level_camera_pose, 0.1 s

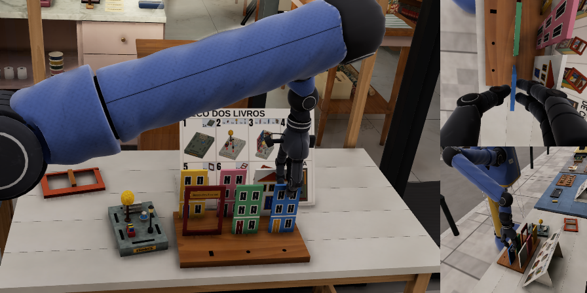R 250 817 1263, 0 100 0, -16 0 99, 8, tips 0 -17 177, 15 14 179, -15 14 179. Base. Camera 993, 4 49 87, 100 -8 0
R563704566500600500484500599008t500500500i500500500m500500500 B500500500

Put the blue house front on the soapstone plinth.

R562704566500600500484500599000t500504500i500493499m500493499
